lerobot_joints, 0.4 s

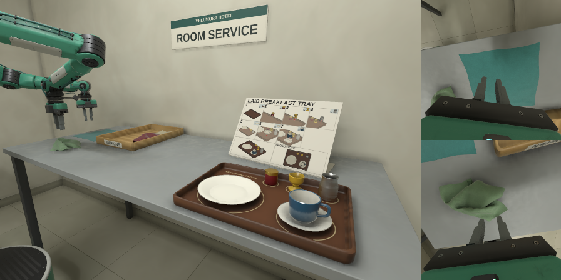R joints 78 29 -111 116 -112 71 -88, 431 -81 117, 0 0 -100, -1 -100 0, 28. L joints 62 18 -72 64 -117 85 112, 700 124 106, -1 -1 -100, 94 -34 -1, 21. Torso joints 793. Base. Camera -118 -1288 335, 83 49 -25, 51 -86 0
{"right_j1.pos": 78.4, "right_j2.pos": 29.1, "right_j3.pos": -111.1, "right_j4.pos": 115.5, "right_j5.pos": -111.8, "right_j6.pos": 71.1, "right_j7.pos": -87.6, "right_grip.pos": 26, "left_j1.pos": 61.6, "left_j2.pos": 18.4, "left_j3.pos": -71.7, "left_j4.pos": 63.8, "left_j5.pos": -117.3, "left_j6.pos": 85.4, "left_j7.pos": 112.3, "left_grip.pos": 19, "t1.pos": 793.4, "forward.pos": 0.0, "left.pos": 0.0, "turn_left.pos": 0.0}

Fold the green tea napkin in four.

{"right_j1.pos": 78.4, "right_j2.pos": 29.1, "right_j3.pos": -111.1, "right_j4.pos": 115.5, "right_j5.pos": -111.8, "right_j6.pos": 71.2, "right_j7.pos": -87.5, "right_grip.pos": 26, "left_j1.pos": 61.5, "left_j2.pos": 19.0, "left_j3.pos": -73.3, "left_j4.pos": 68.1, "left_j5.pos": -117.1, "left_j6.pos": 85.9, "left_j7.pos": 106.1, "left_grip.pos": 21, "t1.pos": 793.4, "forward.pos": 0.0, "left.pos": 0.1, "turn_left.pos": 0.0}
